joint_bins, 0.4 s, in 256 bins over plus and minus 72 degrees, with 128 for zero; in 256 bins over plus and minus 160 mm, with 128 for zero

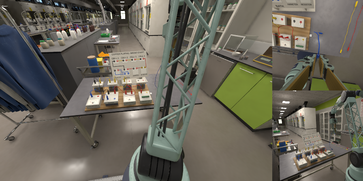R joints 67 19 93 -4 82 -20, 252 -587 378, -15 18 -97, -72 -70 -2, 12. Torso joints 25. Base. Camera 31 141 645, 46 -62 -63, -80 -60 0

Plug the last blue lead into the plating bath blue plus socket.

137 128 123 134 116 117 0 128 128 128 128
